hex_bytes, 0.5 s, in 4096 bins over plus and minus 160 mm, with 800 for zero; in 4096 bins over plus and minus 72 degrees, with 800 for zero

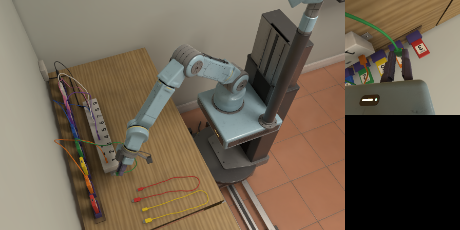R -202 1198 602, -38 78 -50, 41 -34 -84, 15. Base. Camera 1303, 0 80 60, 100 0 0

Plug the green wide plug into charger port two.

7846B96937EA617D36FFF800800800
